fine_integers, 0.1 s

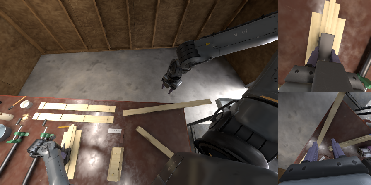R 306 -384 371, 0 0 -100, -100 -2 0, 45. L 519 439 89, -27 21 -94, 60 80 0, 40. Base. Camera 207 -44 900, 34 -32 -88, -68 -74 0
30598,-38429,37118,22414,-22004,-75,4499,51921,43933,8948,-8791,-26643,-1572,3990,0,0,0

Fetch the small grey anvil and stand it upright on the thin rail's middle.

30655,-38367,37115,22423,-22028,-82,4499,52017,44023,9389,-8777,-26592,-1599,2979,-11,8,1
